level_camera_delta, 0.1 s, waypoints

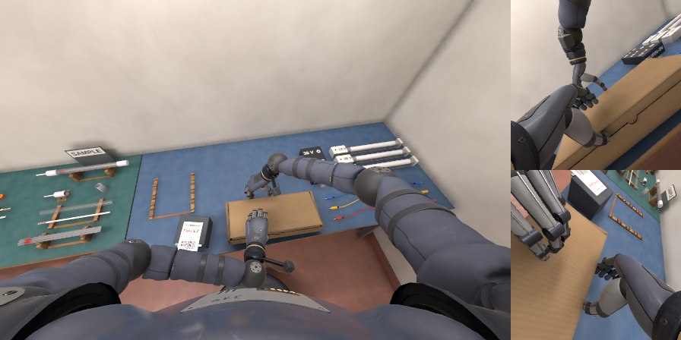R 23 746 375, 23 97 -3, -97 23 -2, 60, tips 14 9 124, 21 84 125, 4 84 125, -13 85 122, -27 87 109. L 28 716 234, 8 89 44, -5 44 -89, 63, tips 15 -5 124, 21 -84 125, 4 -84 126, -13 -85 121, -27 -87 110. Base. Head 0 56. Camera 1593, 0 82 57, 100 0 0

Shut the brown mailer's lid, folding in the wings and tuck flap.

R500500500500500501499t499500501i501500500m500500500r500500500l500499500 L498489508499500499486t501495500i500501500m500501500r500500500l500500500 B500500500 E500500
